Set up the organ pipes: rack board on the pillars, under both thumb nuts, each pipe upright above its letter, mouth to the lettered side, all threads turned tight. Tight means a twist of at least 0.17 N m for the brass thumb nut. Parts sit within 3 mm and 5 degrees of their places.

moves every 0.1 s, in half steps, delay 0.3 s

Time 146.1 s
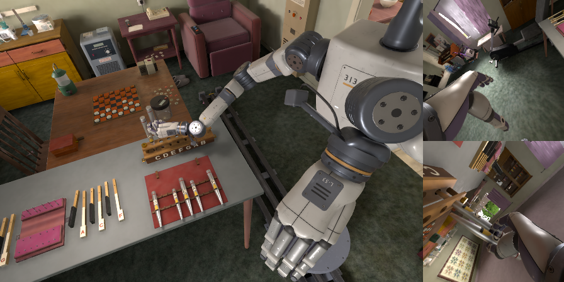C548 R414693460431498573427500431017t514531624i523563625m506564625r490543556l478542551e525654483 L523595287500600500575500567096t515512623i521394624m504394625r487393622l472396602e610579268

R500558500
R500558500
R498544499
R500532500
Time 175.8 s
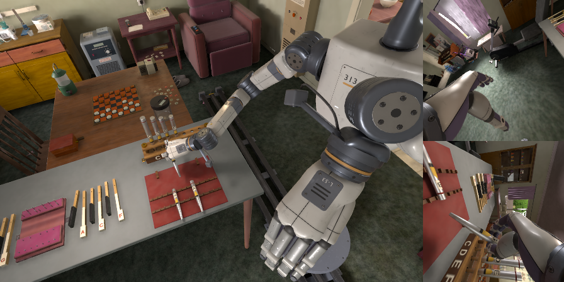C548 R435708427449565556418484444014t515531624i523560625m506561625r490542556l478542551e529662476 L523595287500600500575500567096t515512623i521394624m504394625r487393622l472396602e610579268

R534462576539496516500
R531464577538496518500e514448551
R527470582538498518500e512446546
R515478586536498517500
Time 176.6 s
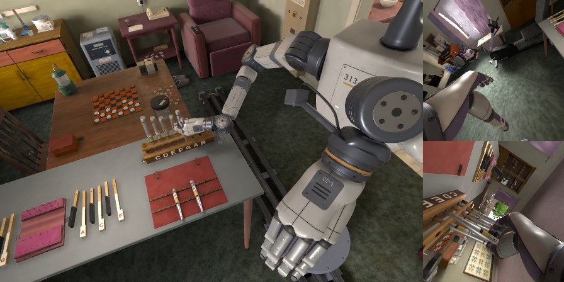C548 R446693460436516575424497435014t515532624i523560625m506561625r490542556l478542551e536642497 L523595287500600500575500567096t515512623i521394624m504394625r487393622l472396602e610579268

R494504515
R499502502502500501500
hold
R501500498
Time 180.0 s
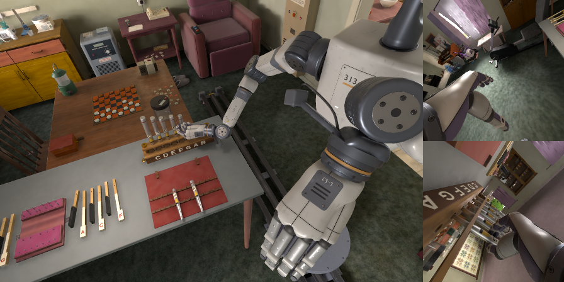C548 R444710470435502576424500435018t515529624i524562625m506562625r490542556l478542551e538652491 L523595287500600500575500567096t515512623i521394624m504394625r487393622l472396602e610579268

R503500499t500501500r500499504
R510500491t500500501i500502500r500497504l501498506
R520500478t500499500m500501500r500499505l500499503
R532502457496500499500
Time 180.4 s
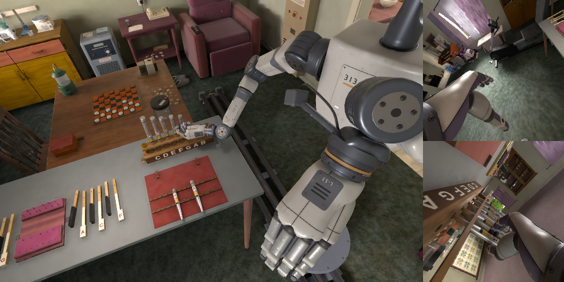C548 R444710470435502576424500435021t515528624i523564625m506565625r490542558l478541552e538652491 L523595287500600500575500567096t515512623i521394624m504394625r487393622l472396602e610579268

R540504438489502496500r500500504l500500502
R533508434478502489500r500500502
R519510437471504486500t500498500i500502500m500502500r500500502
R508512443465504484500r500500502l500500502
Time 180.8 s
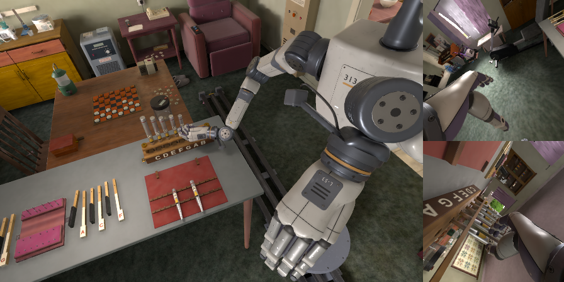C548 R448710465435503576424499435023t515528624i523566625m506566625r490541563l478540556e540653491 L523595287500600500575500567096t515512623i521394624m504394625r487393622l472396602e610579268

R505514444464504483500t500499500
R506514447464504483500
R506514447465504484500l501499501e497512486
R507514445465504484500
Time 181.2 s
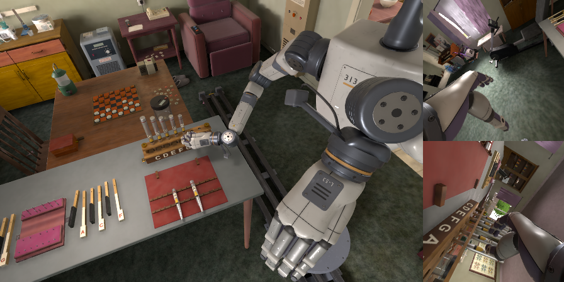C548 R452713452439525575422494438026t515526624i524567625m507567625r490540566l478540558e543657488 L523595287500600500575500567096t515512623i521394624m504394625r487393622l472396602e610579268

R507514445464502483500
R505516446464504483500
R506516447465504484500
R506516447465504484500
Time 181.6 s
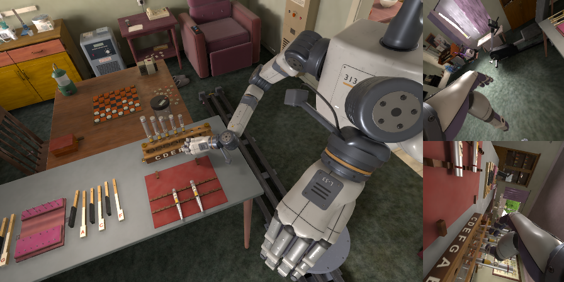C548 R454716442444546569419489442026t515526624i524568625m507568625r490540566l479539560e543660485 L523595287500600500575500567096t515512623i521394624m504394625r487393622l472396602e610579268

R506514448464504483500
R506514447464504483500
R506516447464504483500
R506516448465504484500e495510485
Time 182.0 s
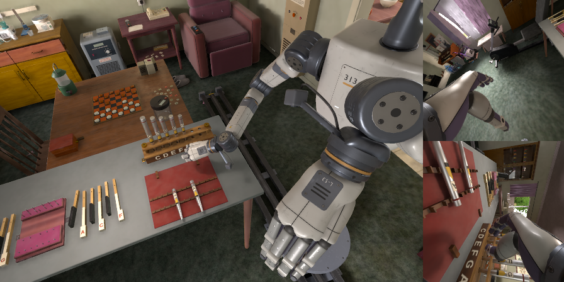C548 R455721430453570554416484449026t515526624i524568625m507568625r490540566l479539560e543663482 L523595287500600500575500567096t515512623i521394624m504394625r487393622l472396602e610579268

R506518448464504483500e494508487
R506516448465504484500
R506518448464504483500
R506518448464504483500
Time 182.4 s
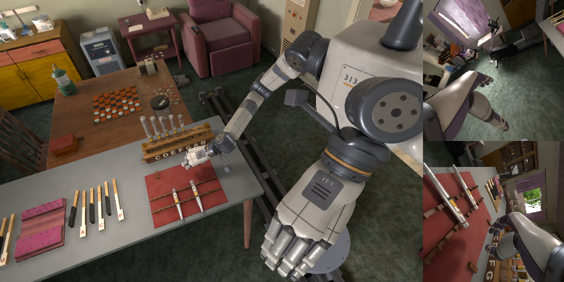C548 R457724420462584539413482455026t515526624i524568625m507568625r490540566l479539560e543666478 L523595287500600500575500567096t515512623i521394624m504394625r487393622l472396602e610579268

R507518451465504484500
R506518453467504487500
R505516457468502487500
R505514467477502488500
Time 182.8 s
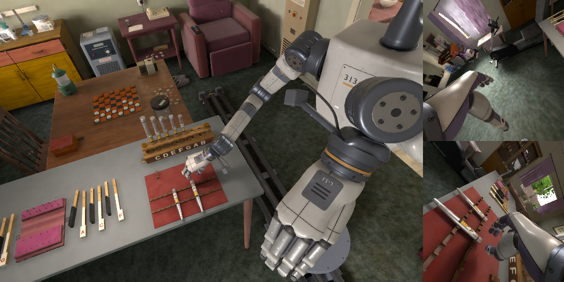C548 R458729407475596514409482463026t515526624i524568625m507568625r490540566l479539560e542669474 L523595287500600500575500567096t515512623i521394624m504394625r487393622l472396602e610579268

R502508479486502492500
R502504490493500497500
hold
R500500500500500500500
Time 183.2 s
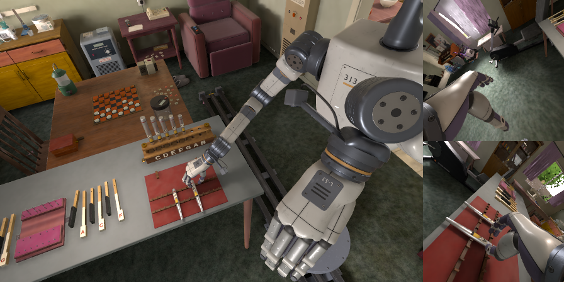C548 R459732398483598496407483468026t515526624i524568625m507568625r490540566l479539560e542671471 L523595287500600500575500567096t515512623i521394624m504394625r487393622l472396602e610579268

hold
hold
hold
hold
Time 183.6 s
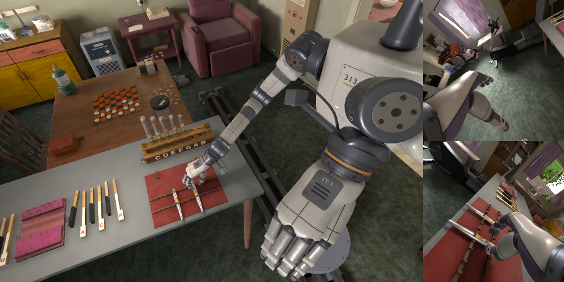C548 R460732398484599494407483468026t515526624i524568625m507568625r490540566l479539560e542671471 L523595287500600500575500567096t515512623i521394624m504394625r487393622l472396602e610579268

R498510499
R496522499501500498500
R493536497501498496500
R493544497501498496500
R492540499
R494530498501500498500t500505500i500495500m500495500
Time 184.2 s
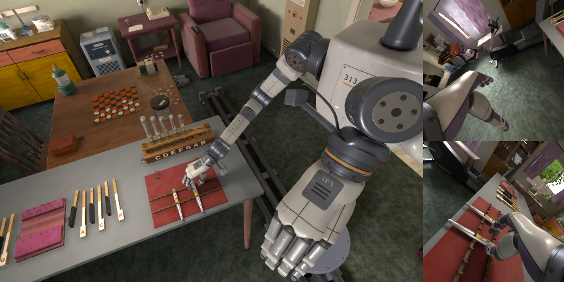C548 R459734397484599495407483468026t515526624i524568625m507568625r490540566l479539560e542671470 L523595287500600500575500567096t515512623i521394624m504394625r487393622l472396602e610579268

R496516499t500510500
Rt500504500i500495500m500495500
Ri500494500m500495500
Rt500497500i500495500m500495500
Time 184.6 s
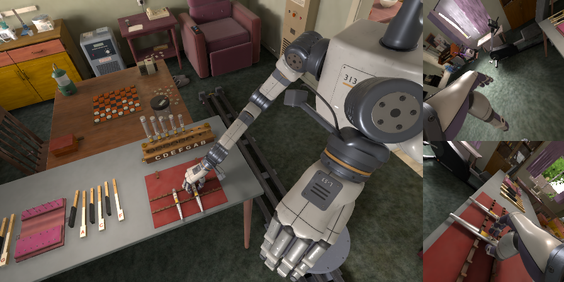C548 R458742397486599495407485467025t515527624i524567626m507567625r490540566l479539560e541673466 L523595287500600500575500567096t515512623i521394624m504394625r487393622l472396602e610579268

Rt501507498i500498499m500498499r500500499l500500499
Rt502516496i499497498m499497498r500500497l500500498
Rt502521494i499495498m499496497l501500497
Rt501517495i499493498m499494497r500500497
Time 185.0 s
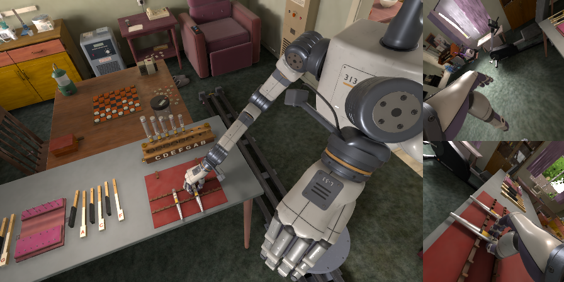C548 R458742397486599495407486467016t515530624i524561626m507561626r490540566l479539560e541673466 L523595287500600500575500567096t515512623i521394624m504394625r487393622l472396602e610579268

R500500500i499491497m500492496r500500497l501501497
Rm500491496r500500497
Rr500500497l500500498
R500492500r500500497l500500498
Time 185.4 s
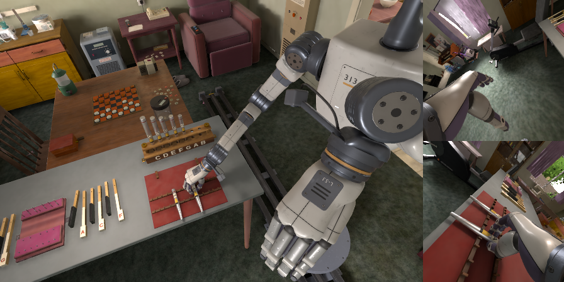C548 R458742397486599495407486467013t515534624i524562626m506562625r490540564l479539557e541673466 L523595287500600500575500567096t515512623i521394624m504394625r487393622l472396602e610579268

R500478500e490490515
R501458509506500502500r500501497l500501498e488482525
R501438524513498505500e491478533
R501434539524498510500e497476535
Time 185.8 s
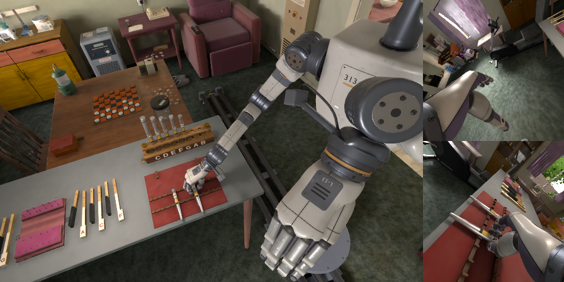C548 R458742397487599495407486467013t515534624i524561625m506562625r491540560l479539554e541673466 L523595287500600500575500567096t515512623i521394624m504394625r487393622l472396602e610579268

R503442551532498513500r499501499l500501499
R503452557537498515500
R501458561539498516500
R501460561539498516500r500501499l500501499
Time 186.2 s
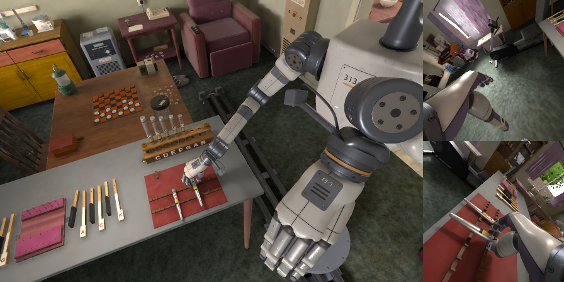C548 R458732401483598503407485465013t515534624i524561625m506562625r491541558l479540552e539669472 L523595287500600500575500567096t515512623i521394624m504394625r487393622l472396602e610579268

R501460561537498515500
R501460561537498515500
R501460561539498516500
R504460560539498516500
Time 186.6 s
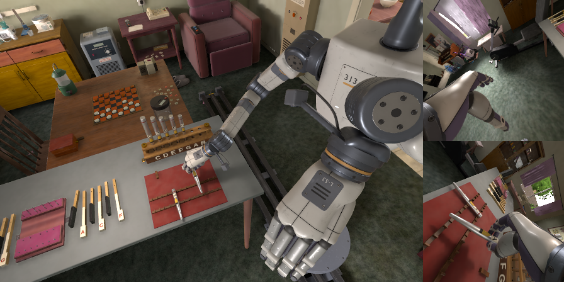C548 R458722414473592528409485460013t515534624i524561625m506562625r490542557l478541552e539665478 L523595287500600500575500567096t515512623i521394624m504394625r487393622l472396602e610579268

R503460562539498516500e492468531
R501460561539498516500
R501462561539498516500
R502462564537498515500
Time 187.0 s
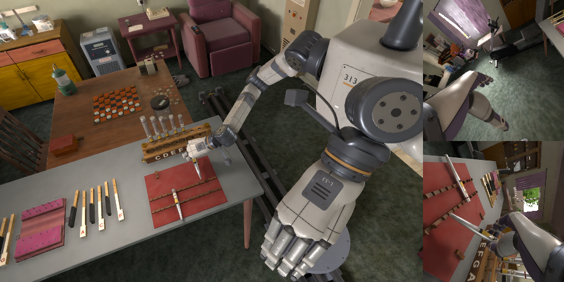C548 R458715426464580548411487456013t515534624i524561625m506562625r490542556l478542551e539660484 L523595287500600500575500567096t515512623i521394624m504394625r487393622l472396602e610579268

R502462564539498516500
R501462563539498516500
R501462563539498516500
R499464566537498515500
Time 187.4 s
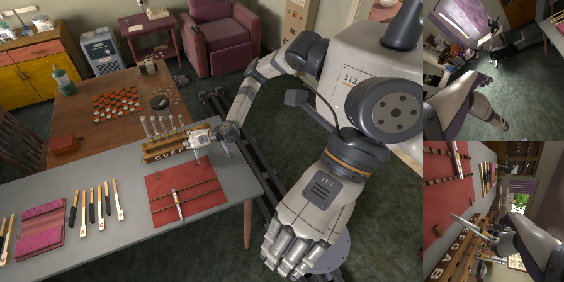C548 R458706439456561566413490451013t515534624i524561625m506562625r490542556l478542551e538653490 L523595287500600500575500567096t515512623i521394624m504394625r487393622l472396602e610579268

R498470570537498515500e492456525
R490480578539498516500e491458522
R482490583536498517500e491464518
R478500577529498514500
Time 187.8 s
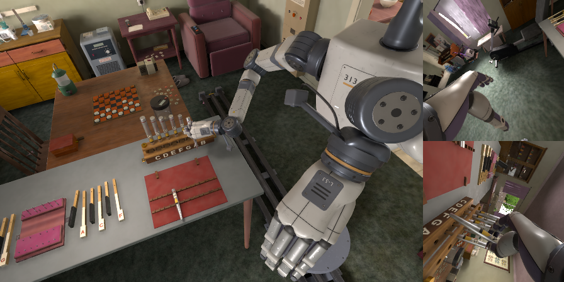C548 R458696454448534579415494447013t515534624i524561625m506562625r490542556l478542551e538645496 L523595287500600500575500567096t515512623i521394624m504394625r487393622l472396602e610579268

R481504559520500508500
R488506534511500504500
R497504514506500502500
hold
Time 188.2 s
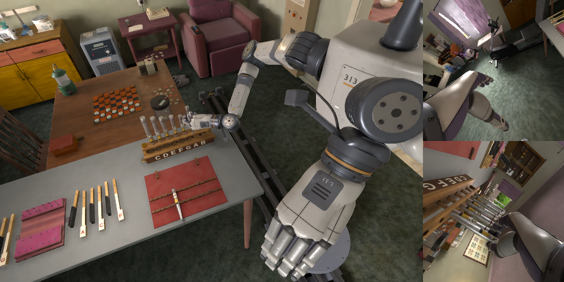C548 R455693470445508583417499445013t515534624i524561625m506562625r490542556l478542551e536638500 L523595287500600500575500567096t515512623i521394624m504394625r487393622l472396602e610579268

hold
hold
hold
R498504499499502502500
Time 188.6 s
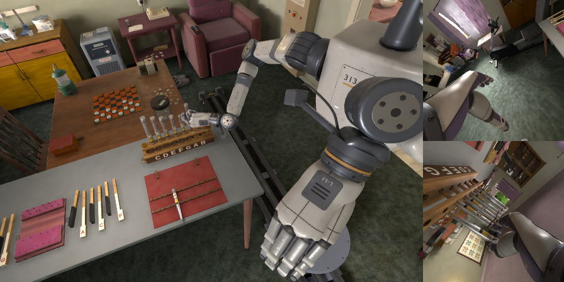C548 R454693474445502583417500445013t515534624i524561625m506562625r490542556l478542551e536637500 L523595287500600500575500567096t515512623i521394624m504394625r487393622l472396602e610579268

R498506499499504504500
R498514499
R500518500499502502500
R500520500
R500516500
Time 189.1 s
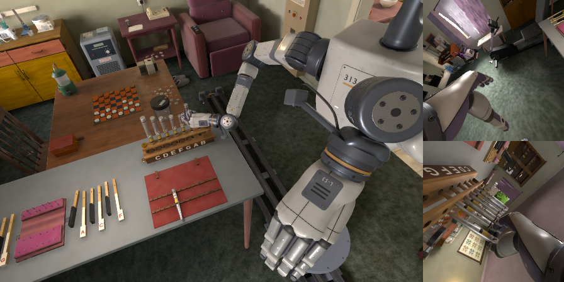C548 R454694474446502584416499446013t515534624i524561625m506562625r490542556l478542551e537639499 L523595287500600500575500567096t515512623i521394624m504394625r487393622l472396602e610579268

R501510498
R500504500t502516495i498491497m500492497r500501499
hold
hold
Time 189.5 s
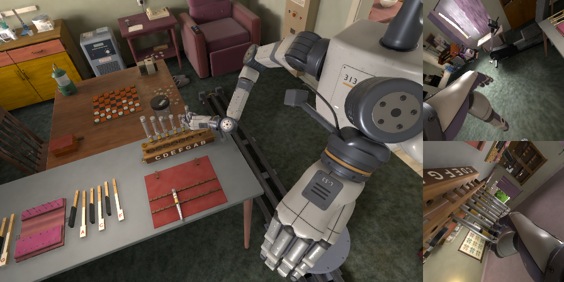C548 R454697474446502584416498447013t515534624i524561625m506562625r490542556l478542551e538643498 L523595287500600500575500567096t515512623i521394624m504394625r487393622l472396602e610579268

hold
R500508500
R500520500
R500534500
R500544500
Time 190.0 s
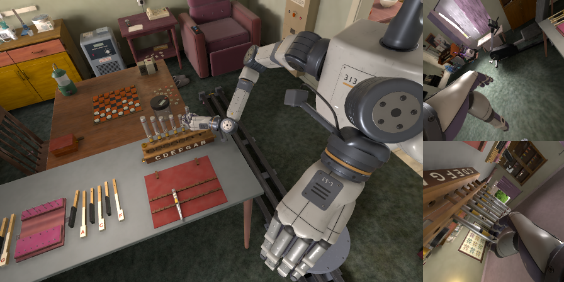C548 R454698474446502584416498446013t515534624i523561625m507562625r490543556l478542551e538643497 L523595287500600500575500567096t515512623i521394624m504394625r487393622l472396602e610579268

R501540498
R501532498
R500520500
R500518500
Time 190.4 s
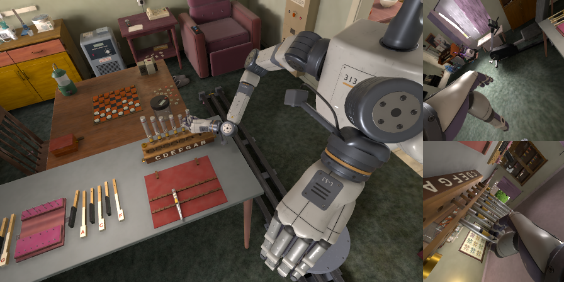C548 R454704474447502585415498447013t515534624i523561625m507562625r490543556l478542551e539647495 L523595287500600500575500567096t515512623i521394624m504394625r487393622l472396602e610579268

hold
hold
hold
R500500500t502512496i499493498m499494498
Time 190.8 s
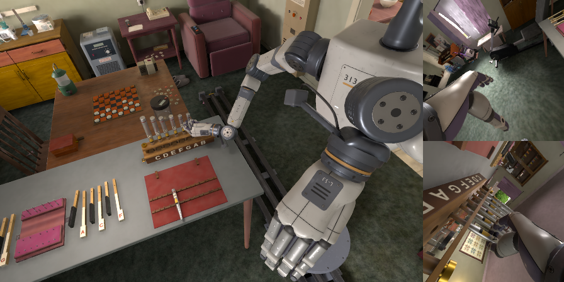C548 R454709474447502584416498447013t515534624i523561625m507562625r490543556l478542551e540651492 L523595287500600500575500567096t515512623i521394624m504394625r487393622l472396602e610579268

R500502500t501504499i500498499m500498499
Rt500499500i500501500m500501500
Rt500497500i500503500m500503500
Rt500497500i500503500m500503500
hold
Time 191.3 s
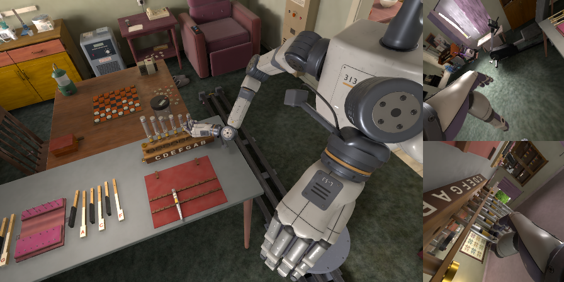C548 R454710474446502584416498446013t515533624i524561625m507562625r490543556l478542551e540651492 L523595287500600500575500567096t515512623i521394624m504394625r487393622l472396602e610579268

Rt500498500r500499502l500499501
R501500498r500498506l501497503
R507500488m499500500r500499504l500499504
R516500472t500499500r500497504l500499503
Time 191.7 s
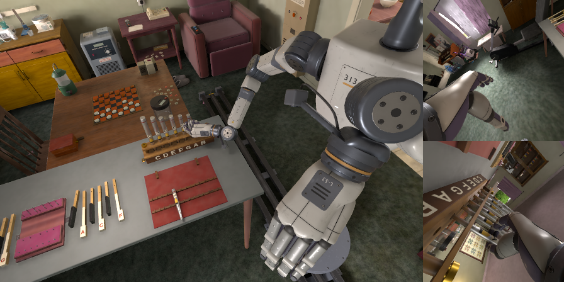C548 R454710474446502584416498446020t515530624i524565625m507565625r490543556l478542551e540652492 L523595287500600500575500567096t515512623i521394624m504394625r487393622l472396602e610579268

R522502446494500498500r500499505l500499506e503518486
R524504425485502494500e504524480
R509510418474502490500
R491512425467502487500t500498500i500502500m500501500r500500502
